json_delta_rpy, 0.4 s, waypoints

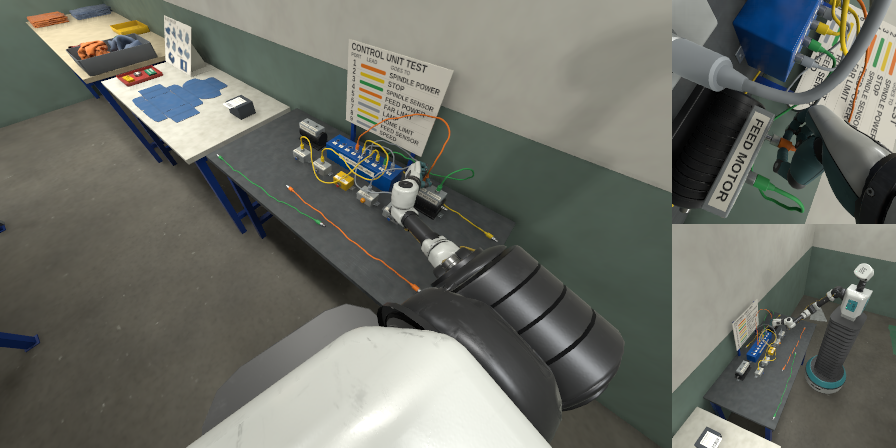R 391 -687 129, -25 -92 -30, 97 -26 -1, 3, tips 18 34 106, 19 58 106, 6 45 62, -10 43 56, -22 41 51. Base. Head -33 55. Camera 51 -44 730, 48 -31 -82, -54 -84 0

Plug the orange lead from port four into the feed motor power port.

{"arm": {"position": {"x": -2.2, "y": 2.9, "z": -7.2}, "rotation": {"roll": -5.2, "pitch": -3.2, "yaw": 0.1}, "grip": 0.00, "thumb": {"thumb_x": 3.0, "thumb_y": 22.0, "thumb_z": -13.5}, "index": {"index_x": 3.8, "index_y": -19.5, "index_z": -13.5}, "middle": {"middle_x": 0.0, "middle_y": 0.0, "middle_z": 0.1}, "ring": {"ring_x": -0.1, "ring_y": 0.0, "ring_z": 0.0}, "little": {"little_x": 0.4, "little_y": 0.0, "little_z": 0.1}}, "base": {"forward": 0.1, "left": 0.0, "turn_left": 0.0}}
